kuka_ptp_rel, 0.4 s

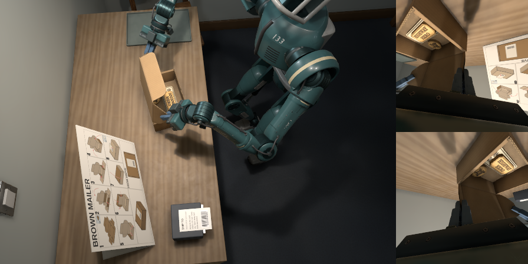R joints 96 53 -96 104 78 -42 15, 581 -153 1020, 60 44 -67, -65 75 -9, 2. L joints 48 26 -24 100 53 -83 -12, 589 133 1022, 57 -49 -66, 72 69 11, 2. Torso joints 372. Base. Camera 647 688 2083, -13 -39 -91, -94 33 0

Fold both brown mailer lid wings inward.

R: PTP_REL {A1 0.48, A2 -0.50, A3 -0.35, A4 3.56, A5 -8.18, A6 -2.66, A7 12.65}
R: GRIP(2.0)
L: PTP_REL {A1 -1.35, A2 -0.43, A3 -0.43, A4 3.66, A5 -5.00, A6 -0.67, A7 7.47}
L: GRIP(1.4)
